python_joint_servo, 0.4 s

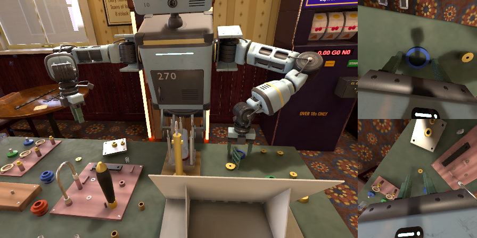R joints 116 89 -100 127 -93 86 -110, 345 -419 962, 0 0 -100, 53 85 0, 30. L joints 96 66 -118 128 57 -63 67, 307 299 776, 0 0 -100, 9 100 0, 76. Torso joints 454. Base. Camera 1042 137 1346, -87 -13 -47, -12 99 -5
right.servo_j([2.025, 1.546, -1.739, 2.210, -1.615, 1.510, -1.921])
right.gripper.move(0.030)
left.servo_j([1.680, 1.148, -2.057, 2.234, 1.000, -1.102, 1.166])
left.gripper.move(0.076)
torso.move(0.454)
base.move(0.000, 0.000, 0.000)

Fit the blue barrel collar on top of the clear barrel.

right.servo_j([2.025, 1.545, -1.738, 2.210, -1.615, 1.510, -1.920])
left.servo_j([1.665, 1.144, -2.058, 2.220, 0.985, -1.083, 1.167])
